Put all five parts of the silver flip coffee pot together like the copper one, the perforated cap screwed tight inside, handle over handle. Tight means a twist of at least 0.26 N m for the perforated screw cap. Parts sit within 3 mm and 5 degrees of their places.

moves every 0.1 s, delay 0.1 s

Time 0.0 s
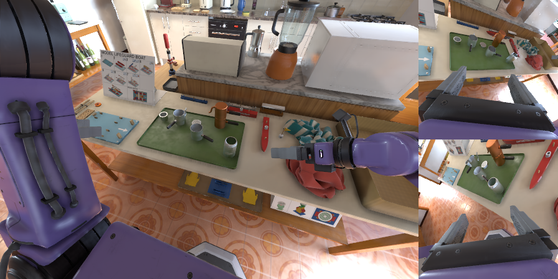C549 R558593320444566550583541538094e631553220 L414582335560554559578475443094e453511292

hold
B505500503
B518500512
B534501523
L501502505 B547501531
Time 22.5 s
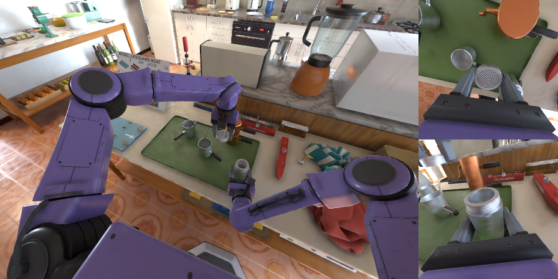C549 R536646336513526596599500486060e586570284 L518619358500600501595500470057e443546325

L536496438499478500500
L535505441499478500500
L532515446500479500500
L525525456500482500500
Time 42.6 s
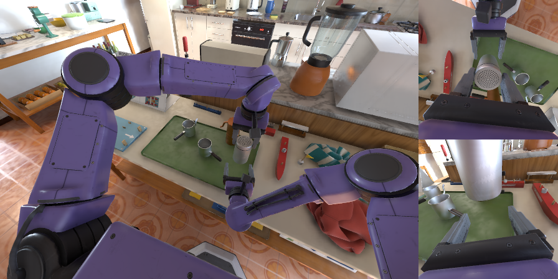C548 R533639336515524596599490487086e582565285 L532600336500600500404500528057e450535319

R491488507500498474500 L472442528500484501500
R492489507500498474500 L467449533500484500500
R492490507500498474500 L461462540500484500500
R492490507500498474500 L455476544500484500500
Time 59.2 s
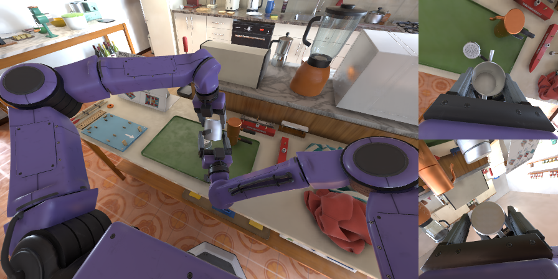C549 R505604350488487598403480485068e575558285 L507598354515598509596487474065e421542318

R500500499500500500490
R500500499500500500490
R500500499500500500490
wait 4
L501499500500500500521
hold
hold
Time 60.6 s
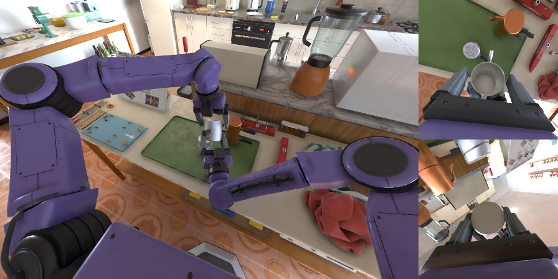C549 R505604350488487598403479486065e575558285 L507597355515598509596487474086e421542318

R501496495495506518500 L475477520508506497500
R501496497495507521500 L464482517513509495500
R504497499494509524490e503514502 L458488512516512494500
R503497499494509525490e501515502 L457494508518513494500
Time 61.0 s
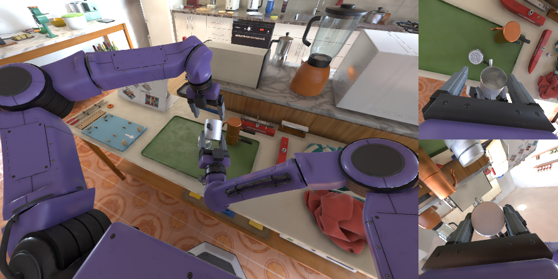C549 R505603348496490599408461493065e575560286 L499591361519597516593487467086e411543313

R502498500494509525490 L459497505519514494500
R503498501494509525500 L460499503519514494500
R502499500494509524500 L460500502519514494500
R502499499494509524500 L460500501519513493500
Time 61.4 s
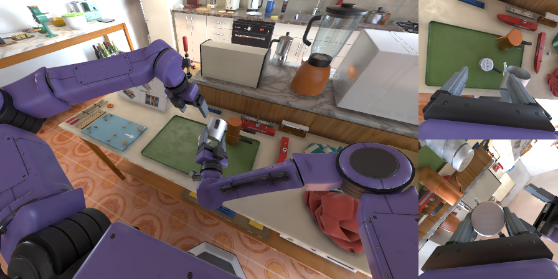C549 R506602348506497600420440503065e576563286 L488589363528591530587488453086e399549307

R501499499495509524500e500516502 L460500501519513493500
R501499499495508525500 L461501501518513494500
R501500500494508525500 L463500501517513494500
R502500500494508525500 L466501500515511495500
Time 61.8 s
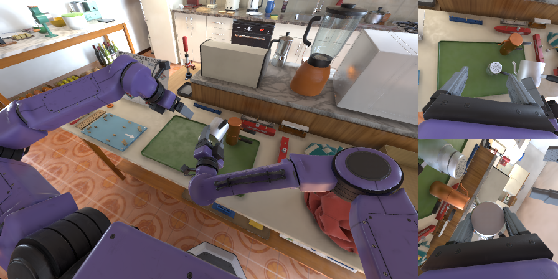C549 R506602348516508598442420516065e576570287 L474589363542580544577494437086e382568292

R502500500494508524500 L467500500512509496500
R501500500495508524500 L473500500509506497500
R500501500495508524500
R500502500494508524500
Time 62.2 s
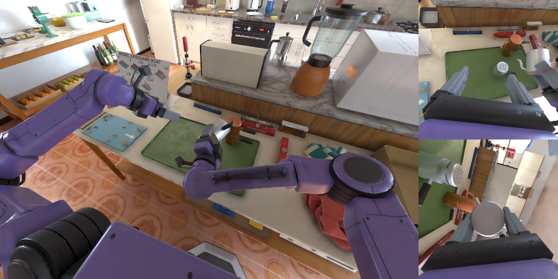C549 R507602348521518596464410525065e577573287 L465590364549572549571499430086e379579284

R500503500494508524500
R500504500494508524500
R500504500494509524500e502522498
R499505499494509524500
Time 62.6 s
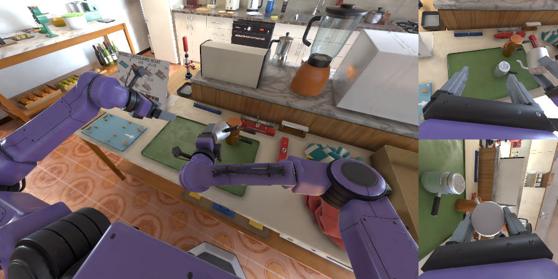C549 R506603348523530593491406533065e577578287 L462590364550570550570500429086e378581282

R499505499494509524500
R499506499494508524500 L500500500
R499505499495508525500
R499505499495508525500
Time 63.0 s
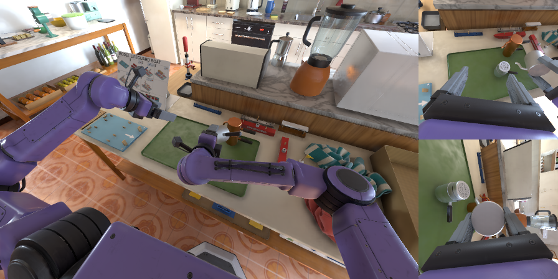C549 R506605348522542588519410539065e577585286 L462590364550571550570500429086e378581282

R499505499494508524500
R499505498494508524500
R499505498494508524500
R498505498494508524500e499527492
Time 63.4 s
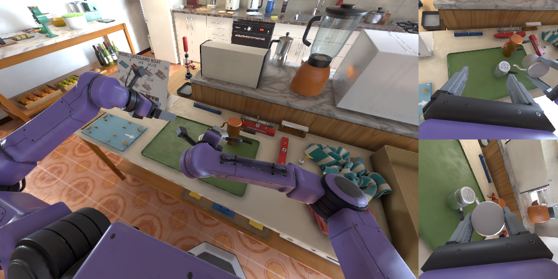C549 R506607348516554582548423542065e578594284 L462590364550571550570500429086e378581282

R498505499494508524500
R498505499494509524500
R498505499494509525500 L500499500
R497504499494509525500
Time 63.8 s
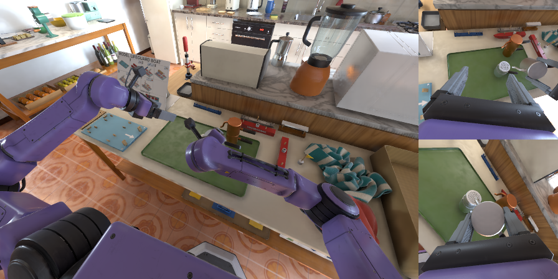C549 R505608347508563577570441541065e577602281 L462590364550571550570500429086e378581282

R497504499494508525500
R497504499495508524500
R498505499495508524500
R498505499495508524500
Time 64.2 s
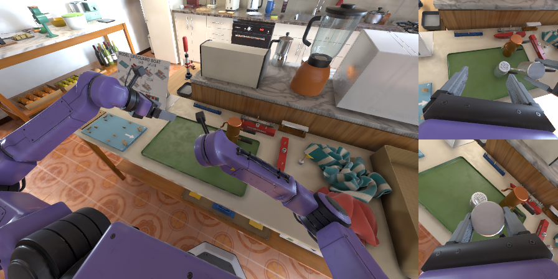C549 R504610347498568573585462537065e576608279 L462590364550571550570500429086e378581282

R498505499494508523500e491528484
R498506499495508521500
R498508499495506518500
R498507499497505513500
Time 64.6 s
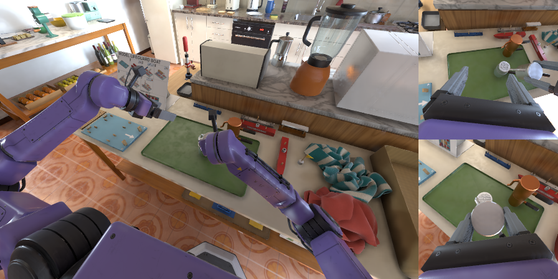C549 R503611347486570570594487531065e574616274 L462589364550571550570500429086e378581282

R499505499498503508500
hold
hold
hold
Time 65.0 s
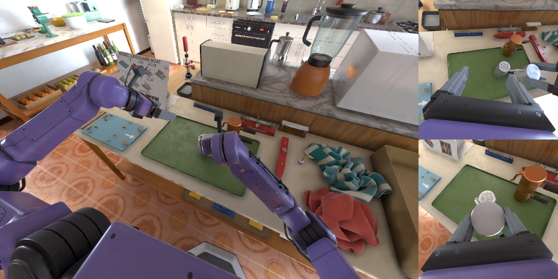C549 R503613347481571568596499527065e572621271 L462589364550571550570500429086e378581282

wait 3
R497499511
R493499522500500501500
R489499535
R486500542
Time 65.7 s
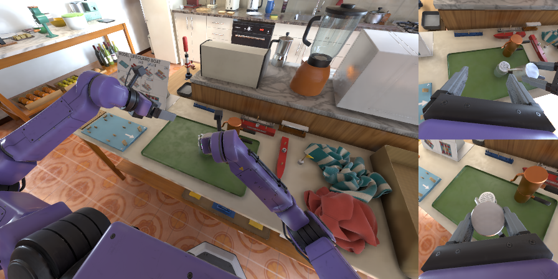C548 R502613349481571568596500527065e570620272 L462589364550571550570500429086e378581282

R486501543501500501500e483480515
R487502541e491475517
R489504533e498476515
R493507525501500501500e501482511
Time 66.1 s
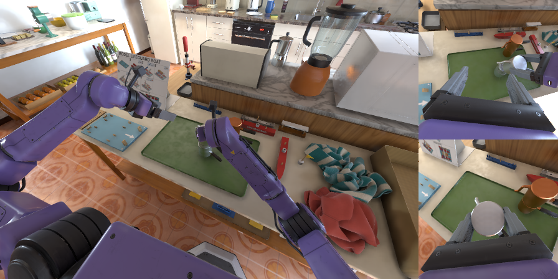C549 R498614362481571568596500527065e565615276 L462590364550571550571500429086e378581282

R496509515e502491505
R498511507
R499513502
R500519500
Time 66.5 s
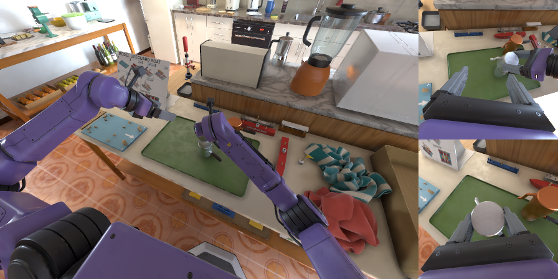C549 R496616368480570569596501527065e565610279 L462590364550571550570500429086e378581282

R500526501
R500532501
R501530503
R500518500
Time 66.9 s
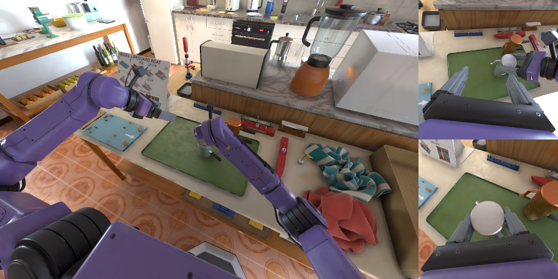C548 R496621369480570569596501527065e565613278 L462590364550571550570500429086e378581282

R500510498
hold
hold
hold
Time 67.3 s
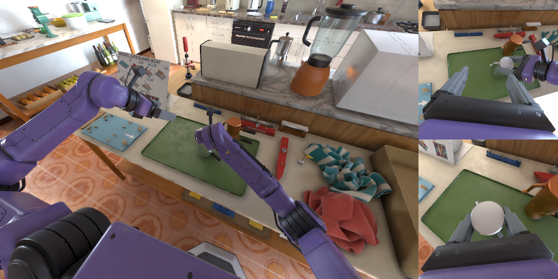C548 R496626369480570569596501527065e565615276 L462589364550571550570500429086e378581282

R500500500
hold
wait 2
R500500500500500500529
hold
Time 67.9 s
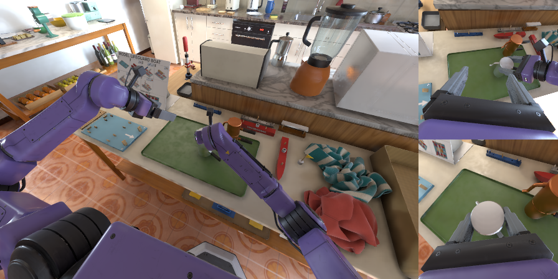C549 R496626369480570569596501527077e565615276 L462590364550571550570500429086e378581282

hold
hold
R502493498
R505479494
R511466485e515493503
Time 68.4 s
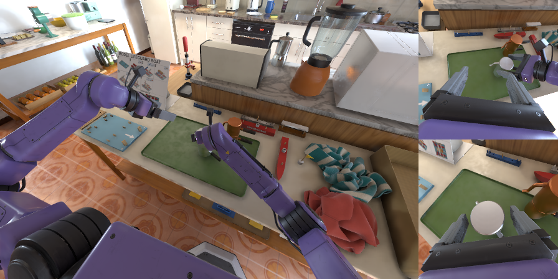C549 R496625368480570569596501527094e565614276 L462590364550571550570500429086e378581282

R519459473
R525458464
R530461458
R529466459
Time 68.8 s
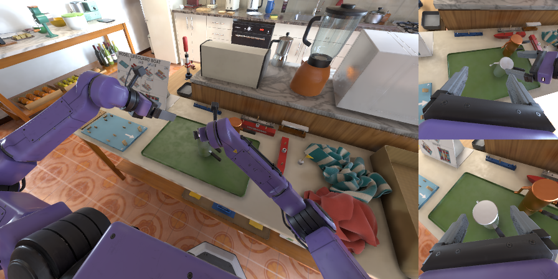C549 R501615362480570569596501527094e571612277 L462590364550571550570500429086e378581282

R526472463
R519479473
R511488483
hold
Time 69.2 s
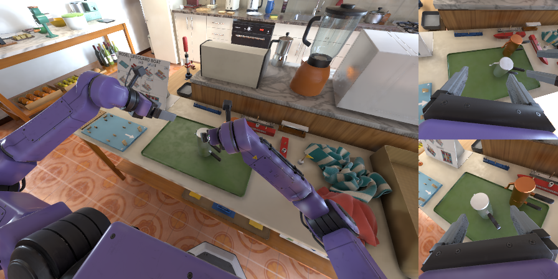C548 R509605350480569569596501527094e582610276 L462590364550571550570500429086e378581282

R502499497
R501499499500500500500
hold
hold
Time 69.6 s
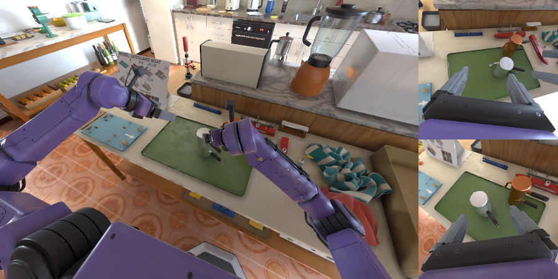C549 R510604348480570569596501527094e584609276 L462590364550571550570500429086e378581282

hold
hold
hold
hold
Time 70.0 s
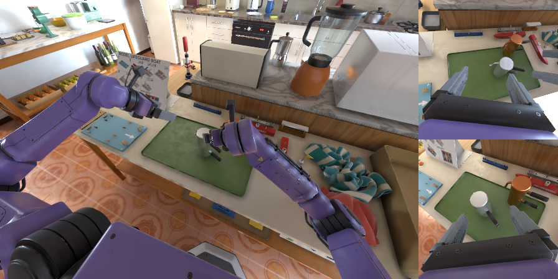C549 R510604348480570569596501527094e584609276 L462590364550571550570500429086e378581282

R500500500
hold
hold
hold
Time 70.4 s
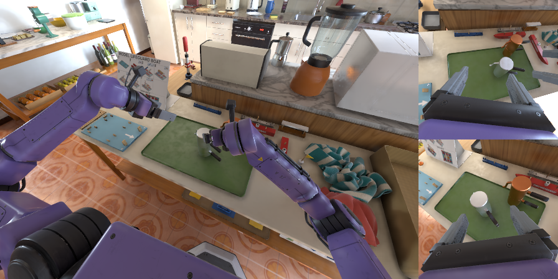C549 R510604348480570569596501527094e584609276 L462590364550571550570500429086e378581282

done
